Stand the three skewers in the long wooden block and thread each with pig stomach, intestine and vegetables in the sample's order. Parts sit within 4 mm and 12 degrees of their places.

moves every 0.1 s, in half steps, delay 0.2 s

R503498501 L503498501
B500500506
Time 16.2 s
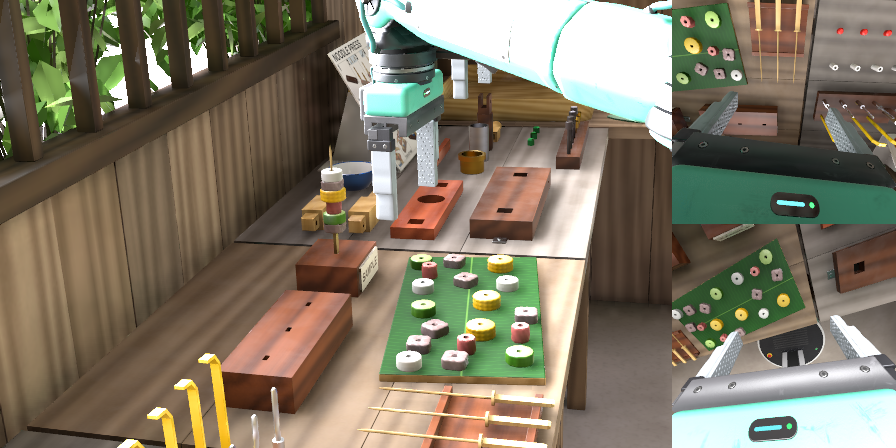C519 R549576624500600500542500591110e617531688 L516579500499600500458500409110e573537427

B500500520
B500500538
B500500552
B500500560
B500500560
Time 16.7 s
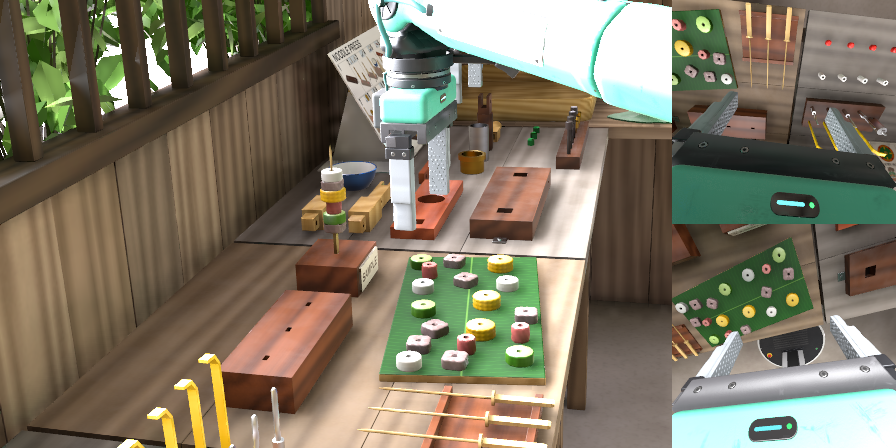C519 R543576611500600500533500595110e604531682 L522579485500600500467499405110e586537418

B500500554
B500500540
B500500522
hold
hold
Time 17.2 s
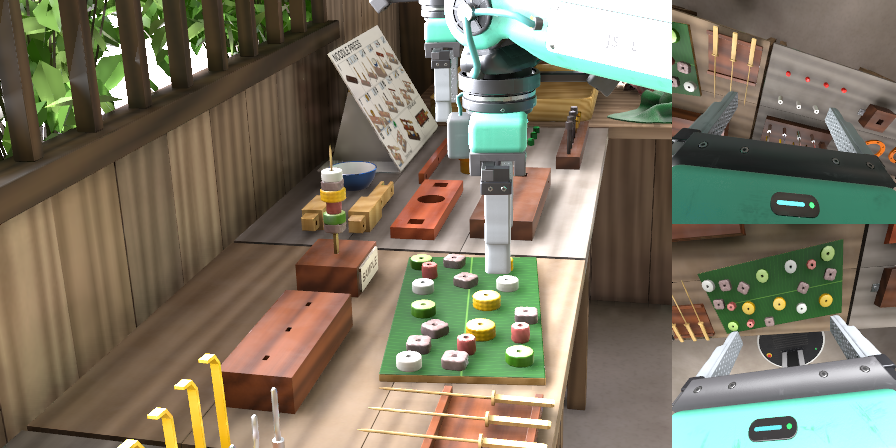C519 R535576588500600500517500599110e584531668 L536579461500600500483500401110e610537405

hold
hold
R510498513 L506506513498500496460
R519498533 L510516533498502490460
R531498563 L516530558495504483460
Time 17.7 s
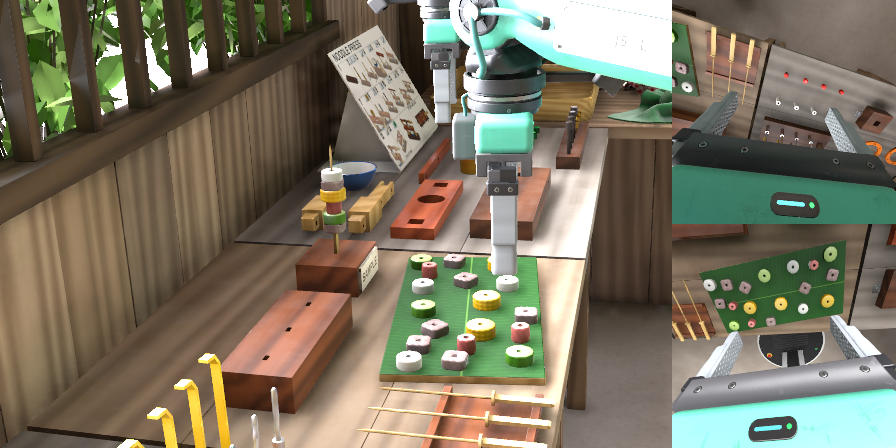C519 R536576589500600500517500599110e584531669 L536579461501600500483500401100e609537405

R543500584 L520542576492504475460
R549500594 L523550588492504471468
R550500596 L524550590492504471500e416480558
R550498596 L524554586493504473500e417486564
R551496593 L523558579493504473500e417494571
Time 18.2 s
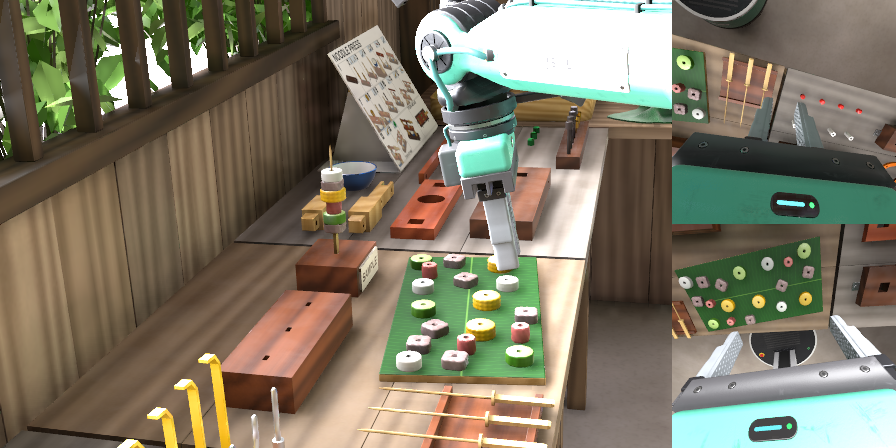C519 R546577610500600500517500599110e598533687 L540591481522597493479498402028e591532416

R551498593 L522564576494504470500
R549498594e581508561 L519570570494506470500
R550500596e585506557 L519578564493506468500
R551498593 L517582556494504470500
R551498593 L515588546494504470500
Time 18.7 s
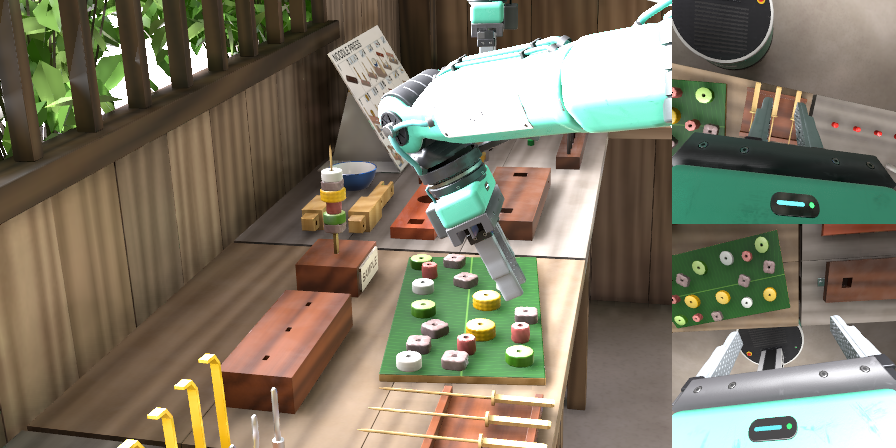C519 R558576635500600499517501599110e619535705 L545609500547587485474497403028e571535435

R549498594 L514586538494504472500
R549498592 L512576528496502476500
R549500588 L508558518497502484500e474540546
R542498573 L506538508500502489500e485524530
R532498554 L503518503500500496500
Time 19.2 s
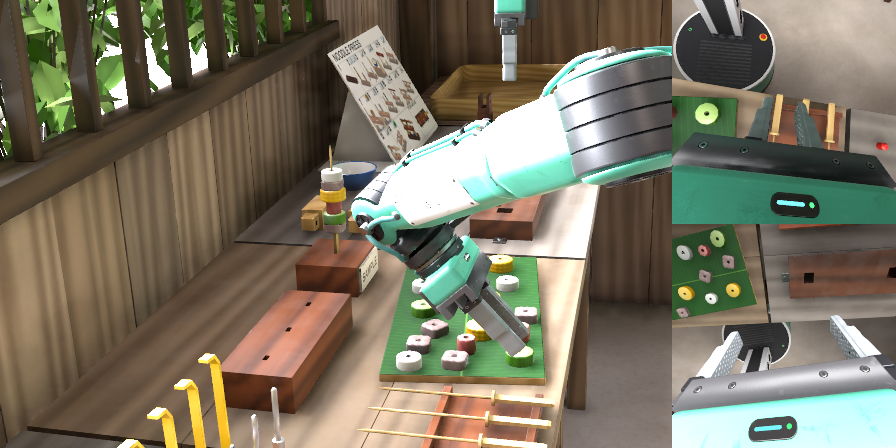C519 R569576657500600499517501599110e638539714 L548628509565573480471499404028e560547449

R519498533 L502506499499500498500
R512498517
R505498507
hold
hold
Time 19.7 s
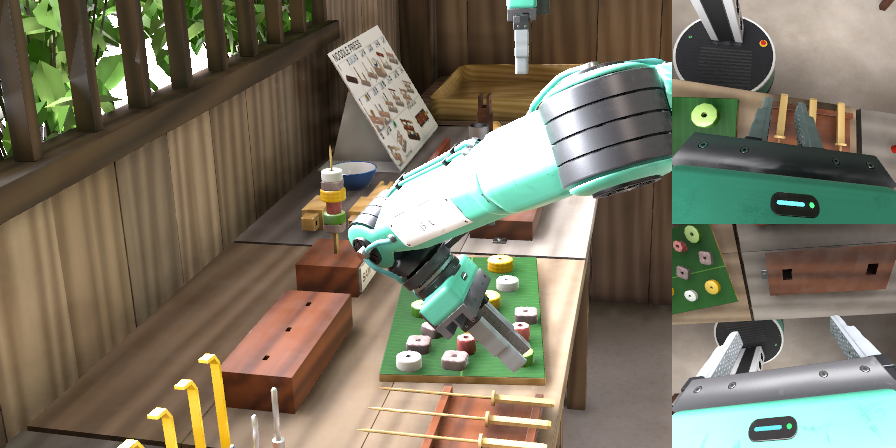C519 R575576669500600500517500599110e652542718 L548632510568571479470500405028e558550453

hold
hold
hold
R503496497 L503498497
hold
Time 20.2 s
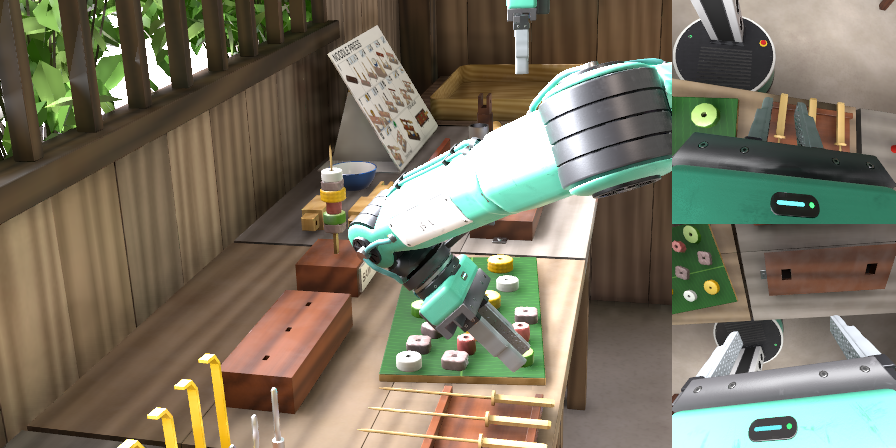C519 R575576669500600500517500599110e652542718 L548632510568571479470500404028e558550453

R503496497
L502498499
hold
L500500500
L495506498500498500500
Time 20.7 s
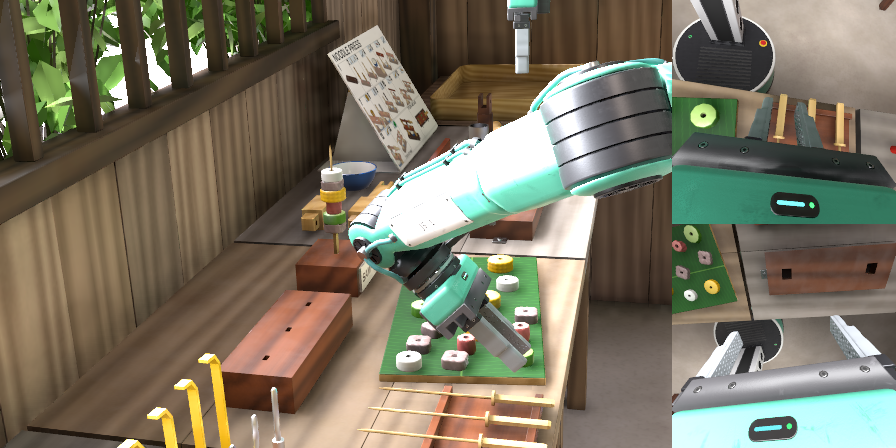C519 R575576668500600500517500599110e652542718 L549632510568571479470500404028e558550453

L488516498
L490532498502498499500
L496546500
L499548498501498502500
L502542499
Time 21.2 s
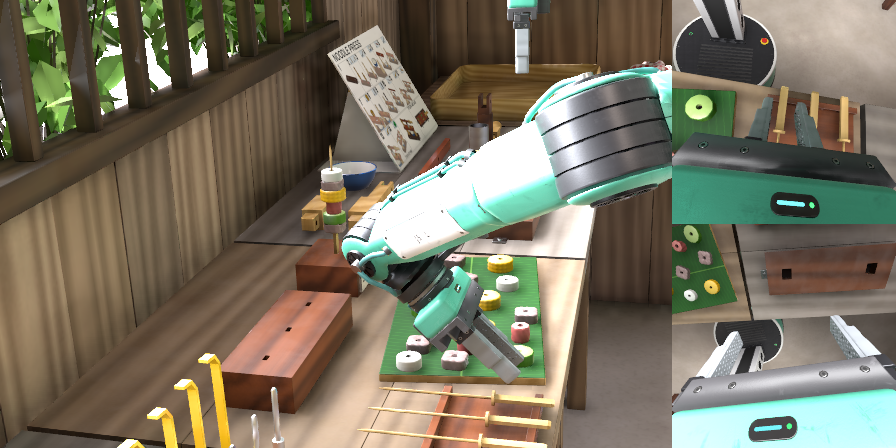C519 R575576668500600500517500599110e652542718 L546638510568570480472500404028e557554455

L502526499
L502514499
hold
L501502497
hold
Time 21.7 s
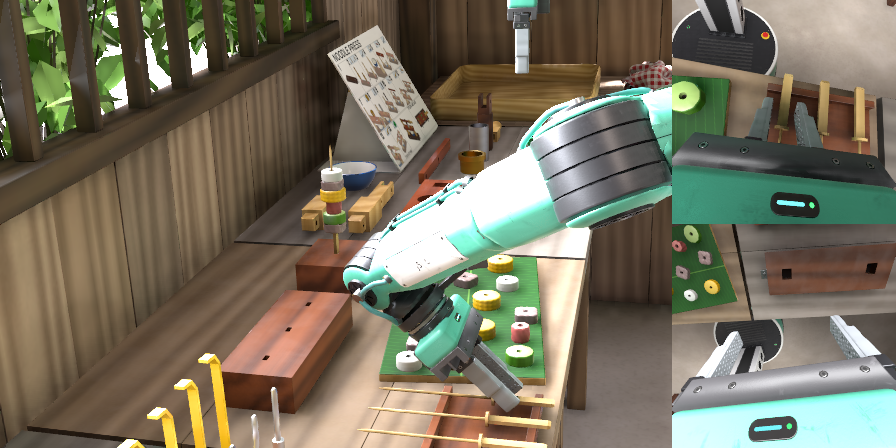C519 R575576668500600500517500599110e652542718 L546645510568571481472500404028e557558456

hold
L502498499500500500472
hold
hold
hold
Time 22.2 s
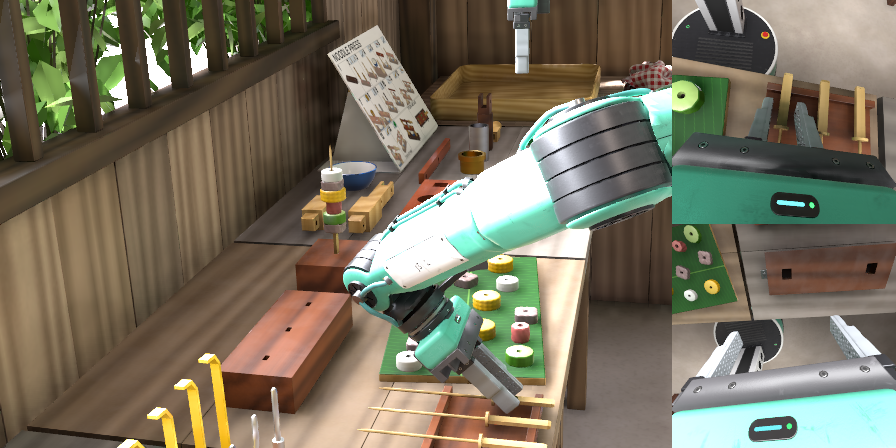C519 R575576668500600500517500599110e652542718 L546645510568571481472500404011e557558456

L502496499e498494505
L502480499e497486503
L500462500e499476498
L491446510501500508500
L480436524505502517500
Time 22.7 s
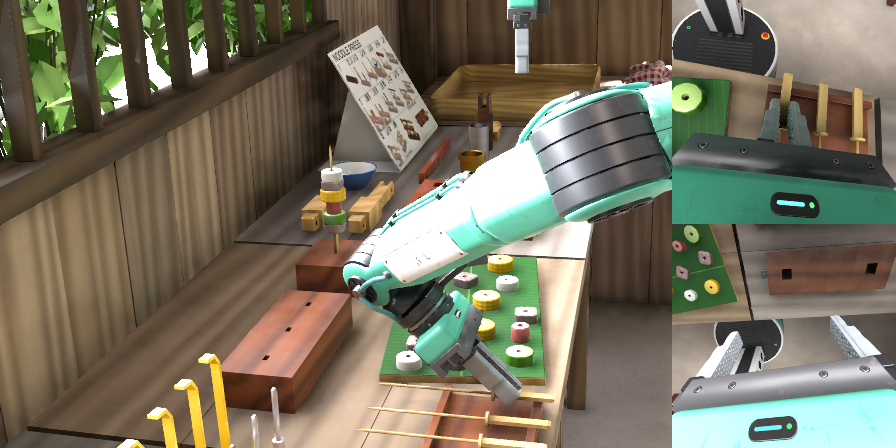C519 R575576668500600500517500599110e652542718 L546641510568571480472500404011e557555456

L458448549510502533500
L439468572515500546500
L426480586517500556500e491470524
L421482589519500559500e491464525
L420480591520500561500
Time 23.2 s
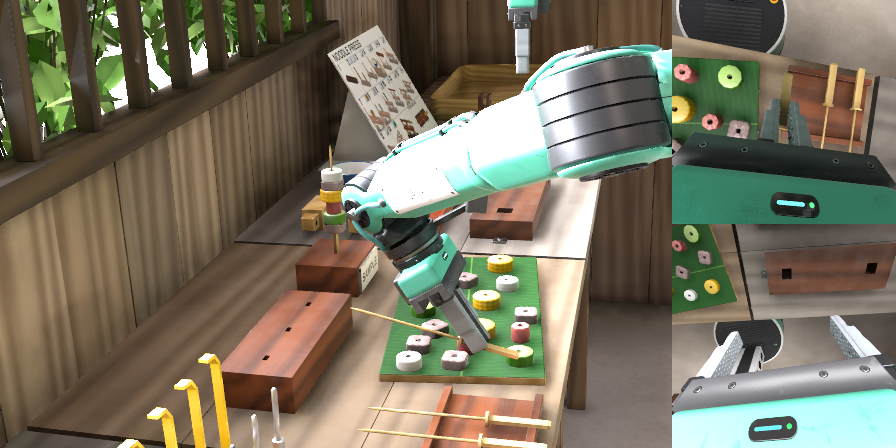C519 R575576668500600500517500599110e652542718 L534631524542590488471500404011e556546457

L420480591521500563500
L420478591520500561500
L419476589520500561500
L419476589518500562500e487486545
L418476588518500562500e486490549
